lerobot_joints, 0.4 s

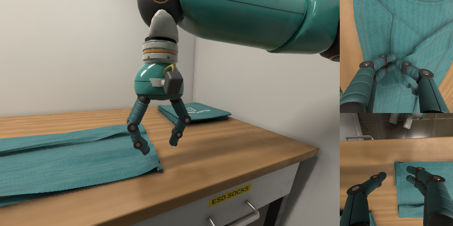R joints 100 34 -65 106 83 -96 -19, 415 21 64, -1 3 -100, -35 94 3, 43, tips 0 -31 145, 12 30 147, -12 30 147. L joints 48 136 -74 127 -83 23 34, 293 540 30, 23 9 -97, 91 33 25, 0, tips 0 6 142, 12 -8 145, -12 -7 145. Torso joints 406. Base. Head 0 15. Camera 192 0 183, 97 0 -26, 0 -100 0
{"right_j1.pos": 99.8, "right_j2.pos": 34.4, "right_j3.pos": -64.6, "right_j4.pos": 106.3, "right_j5.pos": 83.4, "right_j6.pos": -96.0, "right_j7.pos": -18.6, "right_grip.pos": 34, "right_thumb_x.pos": 0.0, "right_thumb_y.pos": -30.9, "right_thumb_z.pos": 145.2, "right_index_x.pos": 11.5, "right_index_y.pos": 29.6, "right_index_z.pos": 146.8, "right_middle_x.pos": -11.5, "right_middle_y.pos": 29.6, "right_middle_z.pos": 146.7, "left_j1.pos": 48.0, "left_j2.pos": 136.0, "left_j3.pos": -74.2, "left_j4.pos": 127.4, "left_j5.pos": -82.6, "left_j6.pos": 22.8, "left_j7.pos": 33.5, "left_grip.pos": 0, "left_thumb_x.pos": 0.0, "left_thumb_y.pos": 6.0, "left_thumb_z.pos": 142.2, "left_index_x.pos": 11.5, "left_index_y.pos": -8.1, "left_index_z.pos": 145.1, "left_middle_x.pos": -11.5, "left_middle_y.pos": -6.8, "left_middle_z.pos": 144.9, "t1.pos": 406.4, "forward.pos": 0.0, "left.pos": 0.0, "turn_left.pos": 0.0, "pan.pos": -0.1, "tilt.pos": 15.1}

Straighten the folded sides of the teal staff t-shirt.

{"right_j1.pos": 99.8, "right_j2.pos": 34.4, "right_j3.pos": -64.6, "right_j4.pos": 106.3, "right_j5.pos": 83.4, "right_j6.pos": -96.0, "right_j7.pos": -18.6, "right_grip.pos": 34, "right_thumb_x.pos": 0.0, "right_thumb_y.pos": -31.0, "right_thumb_z.pos": 145.2, "right_index_x.pos": 11.5, "right_index_y.pos": 29.1, "right_index_z.pos": 146.7, "right_middle_x.pos": -11.5, "right_middle_y.pos": 29.1, "right_middle_z.pos": 146.6, "left_j1.pos": 48.0, "left_j2.pos": 136.0, "left_j3.pos": -74.2, "left_j4.pos": 127.4, "left_j5.pos": -82.5, "left_j6.pos": 22.8, "left_j7.pos": 33.5, "left_grip.pos": 15, "left_thumb_x.pos": 0.0, "left_thumb_y.pos": 18.2, "left_thumb_z.pos": 145.2, "left_index_x.pos": 11.5, "left_index_y.pos": -16.1, "left_index_z.pos": 147.1, "left_middle_x.pos": -11.5, "left_middle_y.pos": -16.8, "left_middle_z.pos": 146.9, "t1.pos": 406.4, "forward.pos": -0.1, "left.pos": -0.2, "turn_left.pos": 0.0, "pan.pos": -0.1, "tilt.pos": 15.1}
